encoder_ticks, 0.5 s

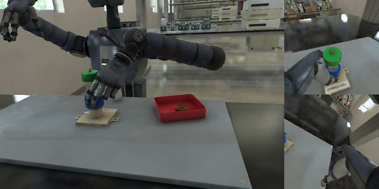R joints 126 27 -83 91 -91 97 -115, 518 -71 261, 0 0 -100, 100 0 0, 96, tips 15 -12 123, 21 106 124, 4 106 125, -13 107 122, -28 104 102. L joints 80 63 -64 115 71 -66 76, 558 206 73, 11 -51 -85, -98 -22 1, 48, tips 16 -17 124, 24 -80 125, 6 -80 125, -10 -41 63, -21 -39 57. Torso joints 661. Camera 1058 588 301, -86 -38 -35, -39 92 -6
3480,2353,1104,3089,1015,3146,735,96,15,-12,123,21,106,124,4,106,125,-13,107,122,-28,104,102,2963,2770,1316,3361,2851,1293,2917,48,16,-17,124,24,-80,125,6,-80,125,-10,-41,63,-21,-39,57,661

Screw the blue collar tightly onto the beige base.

3480,2354,1104,3089,1015,3146,734,96,15,-12,123,21,106,124,4,106,125,-13,107,122,-28,104,102,2935,2649,1384,3012,3315,1189,2102,34,15,-30,122,23,-72,125,6,-71,123,-10,-41,58,-21,-40,53,661
